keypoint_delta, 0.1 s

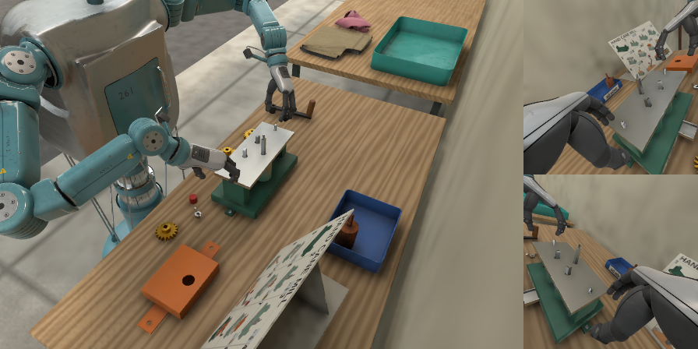R -106 636 661, 9 95 31, 99 -7 -8, 58, tips 16 10 124, 21 84 125, 4 83 125. L 49 637 944, -21 95 -23, -60 6 80, 57, tips 15 -11 124, 21 -83 125, 4 -83 125. Base. Camera 797, 1 69 72, 100 -1 0

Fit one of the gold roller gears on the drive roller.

R486494495488505482497501507t500500500i500500500m500500500 L481494493511504522493501500t500500500i500500500m500500500 B500500500
